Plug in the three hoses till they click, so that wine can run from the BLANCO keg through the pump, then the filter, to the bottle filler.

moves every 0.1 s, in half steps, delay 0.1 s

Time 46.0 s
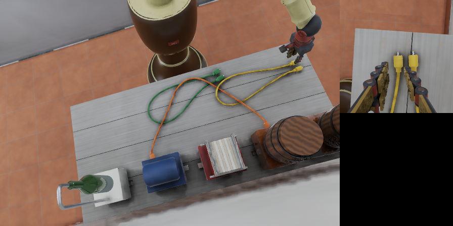C572 R617761393519598508534501406032e537623428

R506544500
R504536502
R503530503
R503518503
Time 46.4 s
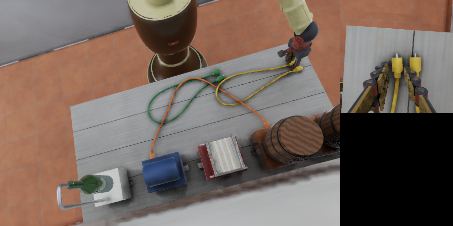C572 R618769393519598507534500406032e539629427

hold
hold
hold
R497500503499500498469
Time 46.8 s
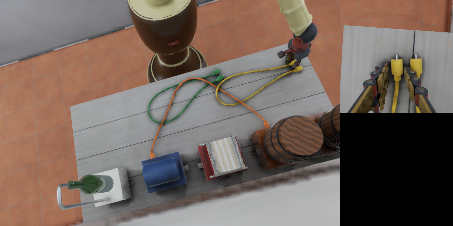C572 R619770393519598507534500406032e540630427

hold
hold
hold
hold
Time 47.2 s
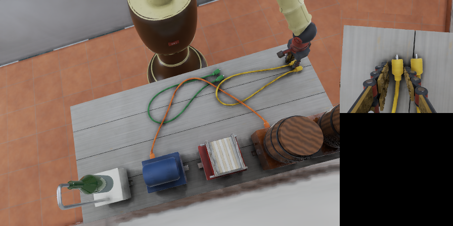C572 R618770394520598507534500406030e540630427

hold
hold
hold
hold
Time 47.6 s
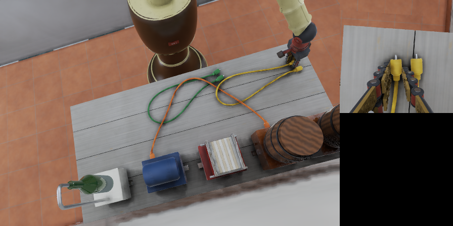C572 R619770394520598507534500406022e540630427

hold
hold
R498486501
R497466500
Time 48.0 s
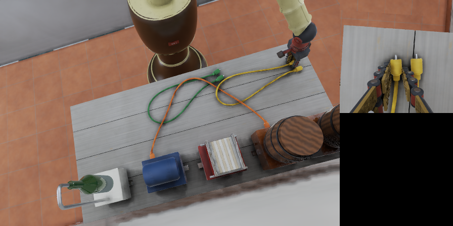C572 R618770394520598507534500406021e539629427

R492438496500506500500
R477416491500514500500
R454404479500522500500
R428408467501526502500
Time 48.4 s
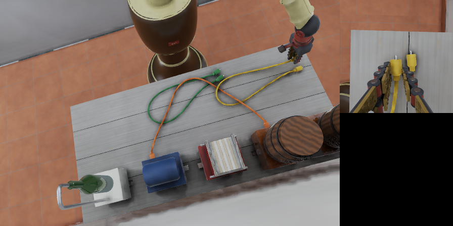C572 R614754391521598504526499403021e533617429

R407422455501528502500
R395438450501530502500
R390446446501530502500
R387450446501530502500
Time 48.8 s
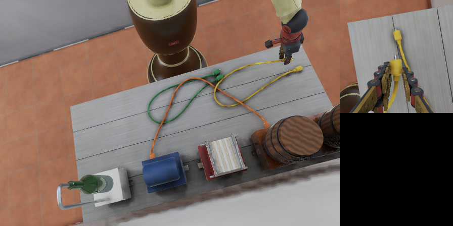C572 R594740382522598501505500400021e517602429

R387452446500530503500
R387454446500530503500
R386456445500530503500
R384460443501530502500
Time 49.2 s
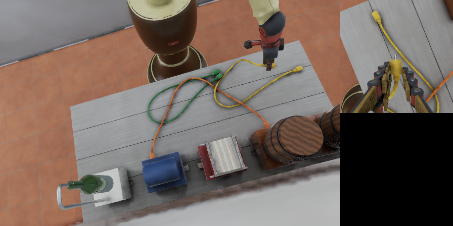C572 R572730370522598496484500401021e502592429

R381468443501530502500
R380476441500530503500
R380484441500530503500
R380490441500530503500
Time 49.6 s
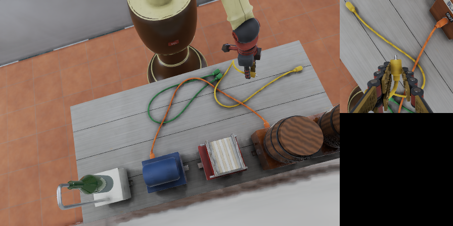C572 R548725359521598493464501407021e490587428

R377498441500530503500
R377508441498530501500
R377516441498530501500
R380524441500530503500
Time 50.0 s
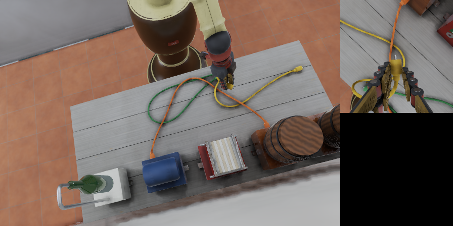C572 R523726347519598489445501417021e479586424

R381532443500530503500
R384538443498530501500
R384544443498530501500
R386550445498532501500
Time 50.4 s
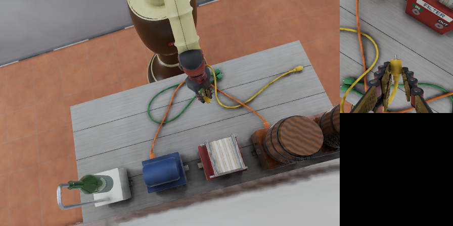C572 R500733335516598485429501430021e471590416

R388554445500532503500
R390554444498530501500
R393554438498530501500
R397556433498530501500
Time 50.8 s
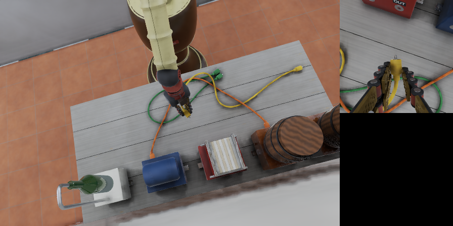C572 R478744324512598483415501447021e463598405

R409558423498530501500
R421558412498530501500
R443554407497530503500
R466546406497528503500
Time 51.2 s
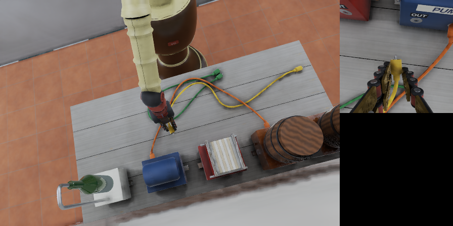C572 R461755306508598481406501466021e456611392

R488534421498522501500
R501522439498514501500
R504512465
hold
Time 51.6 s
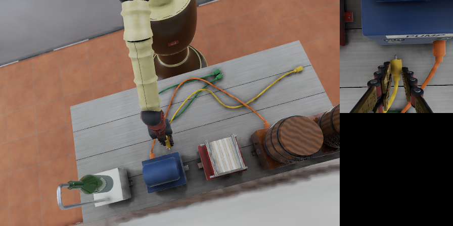C572 R460760293505598481403500476021e457621384

R502500499497500500500
hold
hold
hold
R500500500
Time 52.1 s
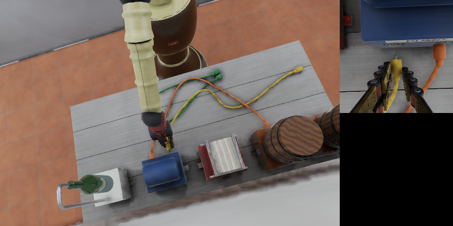C572 R460760293505598480403500476021e457621384

R502500493
R507498486
R507498484
R507498484
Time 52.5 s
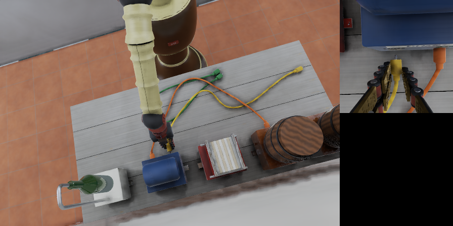C572 R461760290505598480403500476021e457623382

R506498485
R504496486497500500500
R504496486
R505494481496500498500
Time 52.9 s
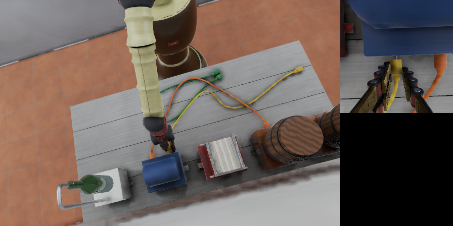C572 R462760288505598480403500476021e458624381

R506494476494502500500
R507494474
R505494475
hold
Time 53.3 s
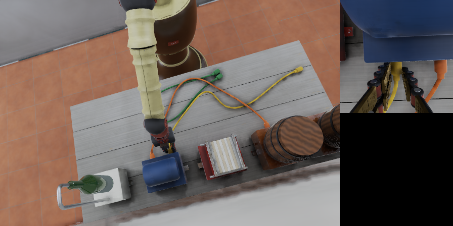C572 R463760286505598480403500477021e458626380

R501494489494500500500
R500496494497500500500
R498498501
R498500507500500500500
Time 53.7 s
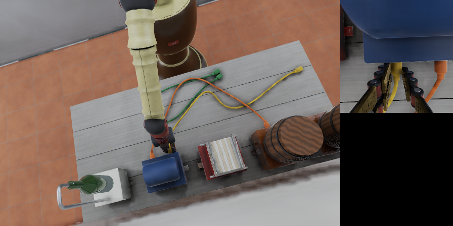C572 R463760286505598480403500476021e458626380

R496500508
hold
hold
R500498503500500500500
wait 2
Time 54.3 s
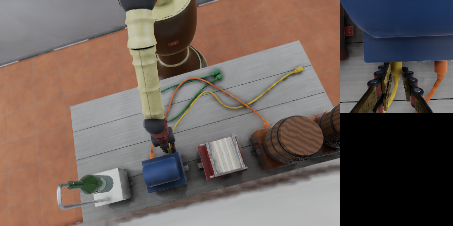C572 R463760286505598480403500476021e458625381

hold
R500498503
hold
hold
hold
R500500503500500500517
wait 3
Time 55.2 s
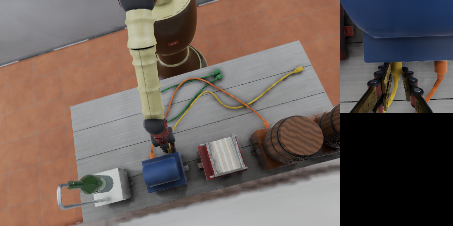C572 R463761286505598480403500476024e458625381

hold
hold
R500494503
R497480513501500502500
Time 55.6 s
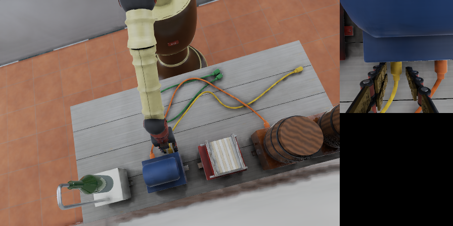C572 R463760286505598480403500476039e458625381

R498464525
R516450541500498500500
R542446553500494500500
R575458565500482500500
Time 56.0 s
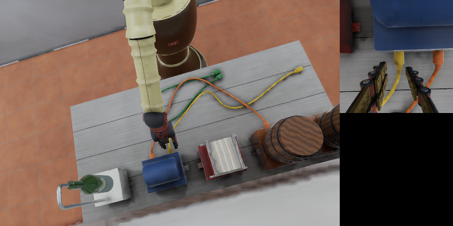C572 R466751294505598480403500474039e460615387

R598476569503472500500
R612490571503466500500
R615496568502464499500
R615498568502462499500
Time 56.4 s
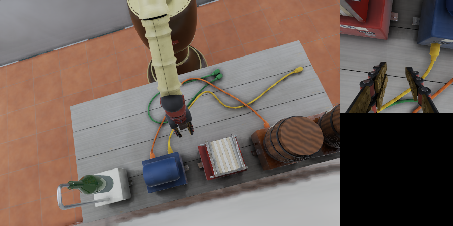C572 R488748307509598482411500454039e470608395

R615500568502462499500
R615502568502462499500
R613502567502462499500
R613500567502462499500
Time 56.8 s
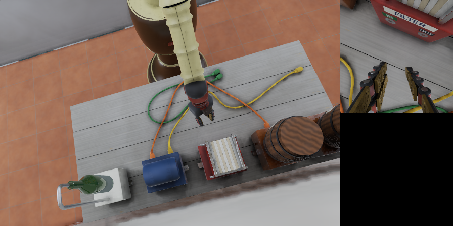C572 R511748321513598485427500432039e480605401

R613500567502462499500
R615500568500462497500
R615500568500462497500
R613500567502462499500
